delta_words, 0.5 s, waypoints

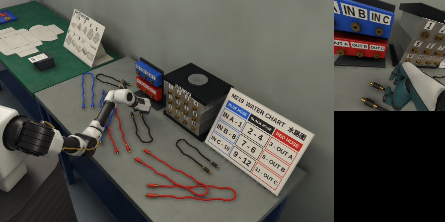R -124 1103 1347, -11 93 36, 96 0 29, 9, tips 17 29 106, 18 64 108, 6 43 74, -10 40 66, -22 39 60. Base. Camera 2010, 1 64 77, 100 -1 0

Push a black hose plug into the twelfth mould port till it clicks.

R left 5 down 40 away 15 tipnear 1 tipleft 3 open 1t500500500i500500500m500500498r500500500l500500500
